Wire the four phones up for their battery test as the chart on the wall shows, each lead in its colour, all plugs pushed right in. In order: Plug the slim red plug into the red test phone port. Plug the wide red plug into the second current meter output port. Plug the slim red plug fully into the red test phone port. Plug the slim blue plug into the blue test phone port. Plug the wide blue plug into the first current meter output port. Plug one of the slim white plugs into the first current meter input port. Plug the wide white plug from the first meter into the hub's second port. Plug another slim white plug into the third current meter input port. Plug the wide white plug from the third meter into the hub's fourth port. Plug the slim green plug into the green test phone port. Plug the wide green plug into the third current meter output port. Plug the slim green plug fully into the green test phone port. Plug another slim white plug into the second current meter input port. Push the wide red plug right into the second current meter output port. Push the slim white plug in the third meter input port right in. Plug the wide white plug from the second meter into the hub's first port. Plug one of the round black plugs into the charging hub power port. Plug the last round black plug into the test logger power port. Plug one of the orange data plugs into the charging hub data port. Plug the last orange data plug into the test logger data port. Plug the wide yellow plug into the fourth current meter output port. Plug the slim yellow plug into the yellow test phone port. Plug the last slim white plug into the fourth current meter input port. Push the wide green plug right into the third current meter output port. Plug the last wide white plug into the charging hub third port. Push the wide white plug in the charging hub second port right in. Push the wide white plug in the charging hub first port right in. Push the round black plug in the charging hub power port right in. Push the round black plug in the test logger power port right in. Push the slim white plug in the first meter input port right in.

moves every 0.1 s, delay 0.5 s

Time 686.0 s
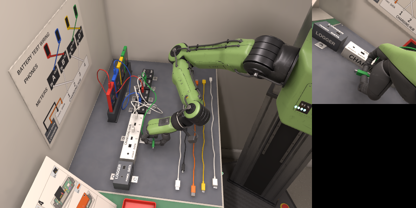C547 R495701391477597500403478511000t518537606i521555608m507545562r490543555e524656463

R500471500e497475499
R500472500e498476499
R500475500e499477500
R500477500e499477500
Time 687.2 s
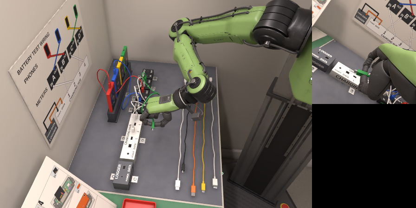C547 R495672391477597500403477511000t518537606i521555608m507545562r490543555e524630463

R500477500e499477500
R500477500e500477500
R500476500e499476500
R500477500e499476500
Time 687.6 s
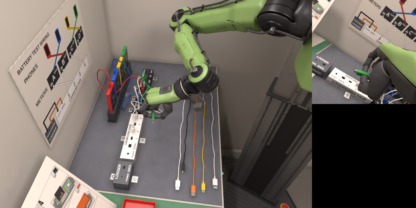C547 R495662391477597500403477511000t518537606i521555608m507545562r490543555e524620462

R500476500e499476500
R500477501e499476500
R500477500e499476500
R500477500e499477500
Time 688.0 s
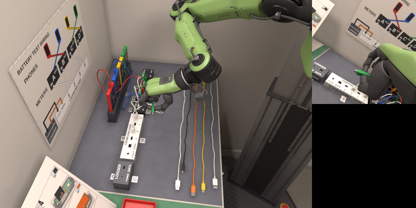C547 R495652391477597500403477511000t518537606i521555608m507545562r490543555e524610463

R500477500e499477500
R500478500e500477500
R500482500e501478501
R500487500e500483501
